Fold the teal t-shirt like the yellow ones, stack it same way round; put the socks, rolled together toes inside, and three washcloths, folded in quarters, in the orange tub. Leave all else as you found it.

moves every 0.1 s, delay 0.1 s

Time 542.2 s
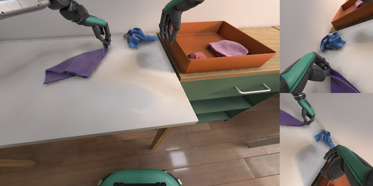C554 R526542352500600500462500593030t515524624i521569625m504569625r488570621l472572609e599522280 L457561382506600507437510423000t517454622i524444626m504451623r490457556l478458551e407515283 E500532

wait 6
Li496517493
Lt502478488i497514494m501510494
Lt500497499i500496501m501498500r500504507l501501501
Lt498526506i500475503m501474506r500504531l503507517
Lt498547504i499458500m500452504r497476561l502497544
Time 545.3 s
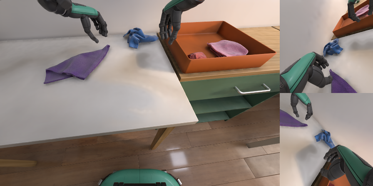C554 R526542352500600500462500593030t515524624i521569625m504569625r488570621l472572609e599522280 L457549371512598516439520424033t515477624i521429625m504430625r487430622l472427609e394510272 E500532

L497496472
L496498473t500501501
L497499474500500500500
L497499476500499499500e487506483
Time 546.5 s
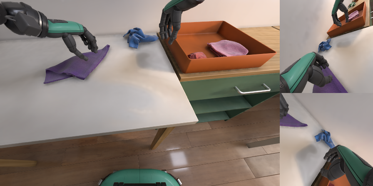C554 R526542352500600500462500593030t515524624i521569625m504569625r488570621l472572609e599522280 L452551341513598517441521422030t515476625i521430625m504431625r488430622l472428609e378514249 E500532

L498508487
L498507488
L499505491
L499502496
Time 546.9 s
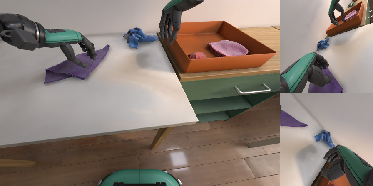C554 R526542352500600500462500593030t515524624i521569625m504569625r488570621l472572609e599522280 L451555335513598518442522421030t515476625i521430625m504431625r488430622l472428609e376517244 E500532

hold
hold
L496505498499499500500
L493511496
L491514495
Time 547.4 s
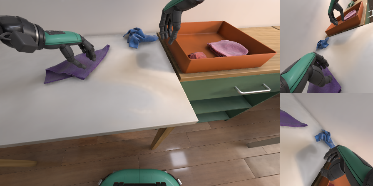C554 R526542352500600500462500593030t515524624i521569625m504569625r488570621l472572609e599522280 L450556334512598517442521421030t515476625i521430625m504431625r488430622l472428609e375518243 E500532

L492512495
L495507497
hold
hold
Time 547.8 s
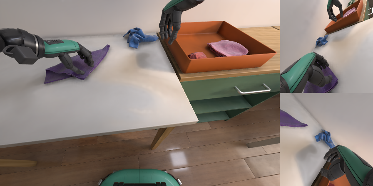C554 R526542352500600500462500593030t515524624i521569625m504569625r488570621l472572609e599522280 L447561333512598517443521421030t515476625i521430625m504431625r488430622l472428609e374520239 E500532

hold
L500500500
L500501500
L501502500
L501502500
L501502500
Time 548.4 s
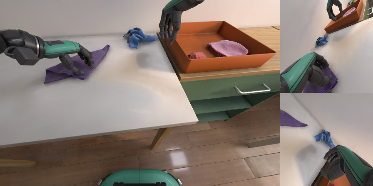C554 R526542352500600500462500593030t515524624i521569625m504569625r488570621l472572609e599522280 L447562333512598517443521421030t515476625i521430625m504431625r488430622l472428609e374520240 E500532

L500502500
L500499500
Lt500500499
hold
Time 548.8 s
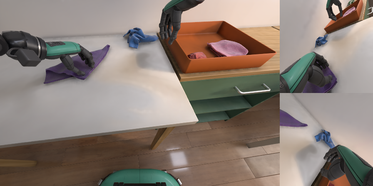C554 R526542352500600500462500593030t515524624i521569625m504569625r488570621l472572609e599522280 L447562333512598517443521421030t515475625i521430625m504431625r488430622l472428609e374520240 E500532

hold
L500500499
hold
Lt500501500
L499500501
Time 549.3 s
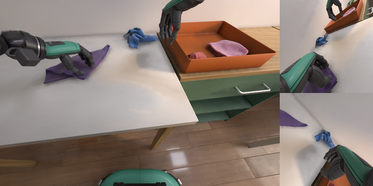C554 R526542352500600500462500593030t515524624i521569625m504569625r488570621l472572609e599522280 L447562333512598517443521421030t515475624i521430625m504431625r488430622l472428609e374520240 E500532

L497500503t500501501
L496500505
L496500506
L495500507
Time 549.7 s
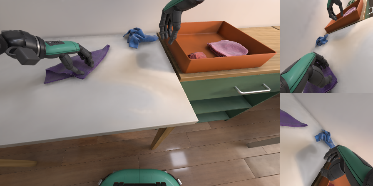C554 R526542352500600500462500593030t515524624i521569625m504569625r488570621l472572609e599522280 L447562334512598517443521421031t515476624i521430625m504431625r488430622l472428609e374520240 E500532

L495500507
L495499507
L495499506
L495500506
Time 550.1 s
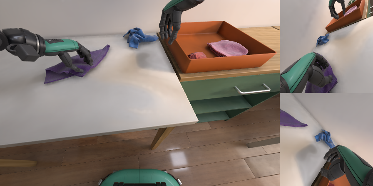C554 R526542352500600500462500593030t515524624i521569625m504569625r488570621l472572609e599522280 L445562337512598517443521421031t515476625i521430625m504431625r488430622l472428609e375519242 E500532

L495500506
L497500504
L498500502
Lt500499500
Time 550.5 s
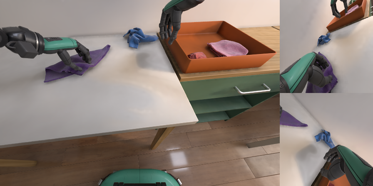C554 R526542352500600500462500593030t515524624i521569625m504569625r488570621l472572609e599522280 L443562339512598517443521421031t515476625i521430625m504431625r488430622l472428609e375519242 E500532

hold
Lt499500500m500499500r500499500l500499500
L500493499499499501500t499502500i500498500m500498500r500498500l500498500
L499483499498498501500t499503499
L495480499498497502500
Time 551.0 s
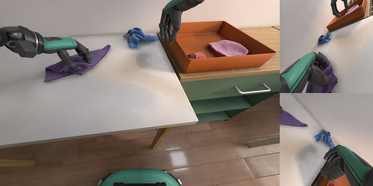C554 R526542352500600500462500593030t515524624i521569625m504569625r488570621l472572609e599522280 L442561339512598516443520420031t515476625i521430625m504430625r487429622l472427609e375519243 E500532

L491484498497495502500t500501500
L482489497497493502500
L472492497496492502500
L465495497496491502500
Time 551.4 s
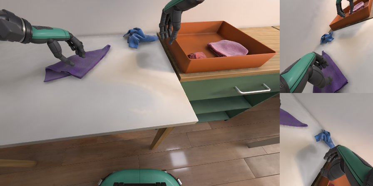C554 R526542352500600500462500593030t515524624i521569625m504569625r488570621l472572609e599522280 L438554338508599513449515416035t515478624i521428626m504429625r487428622l472426609e375517241 E500532

L462496497496491503500
L461500498495490503500
L463503499494488503500
L470508500494488502500
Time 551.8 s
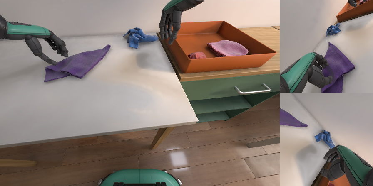C554 R526542352500600500462500593030t515524624i521569625m504569625r488570621l472572609e599522280 L424553337504600508459509409034t515478624i521428626m504429625r487428622l472426609e374520236 E500532

L480512501495490502500
L490516500496493502500
L496519500
L499514500500499500500
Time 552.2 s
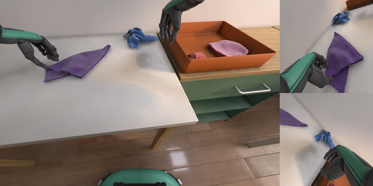C554 R526542352500600500462500593030t515524624i521569625m504569625r488570621l472572609e599522280 L412558337500600500475500403034t515478624i521428625m504429625r487428622l472426609e373520236 E500532

L500506499500499500500
hold
hold
L500500500
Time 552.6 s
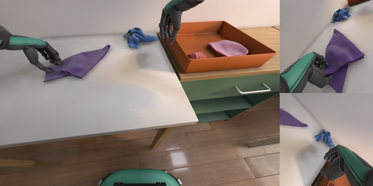C554 R526542352500600500462500593030t515524624i521569625m504569625r488570621l472572609e599522280 L412562337500600500476500403034t515478624i521428626m504429625r487428622l472426609e373521235 E500532

hold
L500501500
L500502500
L500502500
L500502500
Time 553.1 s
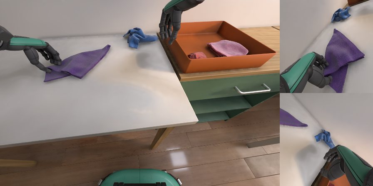C554 R526542352500600500462500593030t515524624i521569625m504569625r488570621l472572609e599522280 L412563337500600500476499403034t515478624i521428625m504429625r487428622l472426609e373521236 E500532

L500502499
L500502499
L500502500
L500503500m499500500
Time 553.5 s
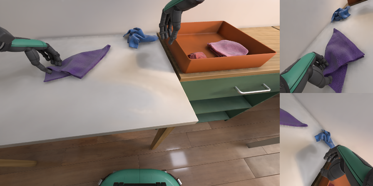C554 R526542352500600500462500593030t515524624i521569625m504569625r488570621l472572609e599522280 L412564337500600500476500403034t515478624i521428625m504429625r487428622l472426609e373521235 E500532

hold
Li501500500
hold
Lm500499500
hold
Lt500498500i500501500m500500501r500501500l500501500
Lt500494500i500505500m500504500r500505500l500505500
L500502499
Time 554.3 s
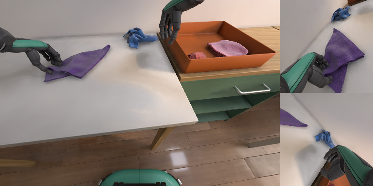C554 R526542352500600500462500593030t515524624i521569625m504569625r488570621l472572609e599522280 L412564337500600500476500403034t515478624i521429625m504429625r487428622l472426609e373521235 E500532

Lt500495500i500505500m500505500r500505500l500505500
Lt500495500i500505500m500505500r500505500l500505500
L500503499t500495500i500505500r500505500l500506500
Li500506500m500505500r500505500l500506500
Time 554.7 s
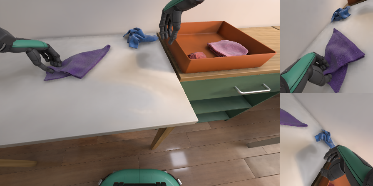C554 R526542352500600500462500593030t515524624i521569625m504569625r488570621l472572609e599522280 L412564337500600500476500403023t515472625i521434626m504434625r487434622l472432610e373521235 E500532

Lt500495500i500506500m500505500r500505500l500506500
Lt500495500i500506500r500505500l501506500
Lt500495499i500507499m500505500r500505500l501506500
Lt500494499i500507499m500505500r500505500l500506500
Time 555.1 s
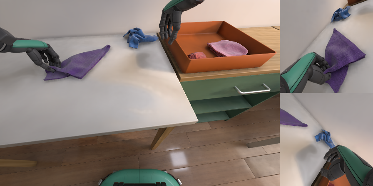C554 R526542352500600500462500593030t515524624i521569625m504569625r488570621l472572609e599522280 L412564337500600500476500403012t515467625i521439626m504439625r487441622l472440610e373521235 E500532

Lt500494499i500503499m500505500r500505500l500506500
L500502499m500505500r500505500l500506500
Lt500495500m500505500r500506500l500505499
L499503499t500495500m500505500r500506500
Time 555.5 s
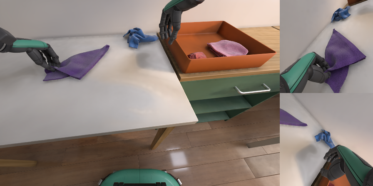C554 R526542352500600500462500593030t515524624i521569625m504569625r488570621l472572609e599522280 L412564337500600500476500403005t515463625i521443625m504444625r487446622l472447610e373521235 E500532

Lt501494500m500506500
Lt501492499m500501499
Li500501500m500503499r500499500l500498500
L500503499t502481493i499508498m500506497
